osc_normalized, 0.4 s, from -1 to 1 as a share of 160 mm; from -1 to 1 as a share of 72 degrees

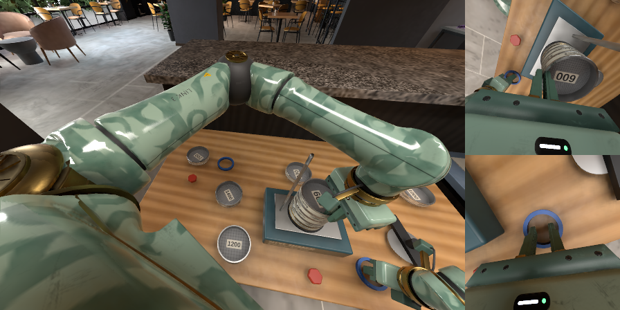R 454 -232 19, 25 7 -97, 32 -95 1, 24. L 420 -42 202, 2 -1 -100, 70 72 1, 4. Base. Camera 159 50 575, 51 43 -74, 64 -77 0

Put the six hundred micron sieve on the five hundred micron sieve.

[0.000, 0.000, -0.013, 0.000, 0.000, 0.000, 0.56, 0.000, 0.000, 0.000, 0.000, 0.000, 0.000, 1.00, 0.000, 0.000, 0.000]
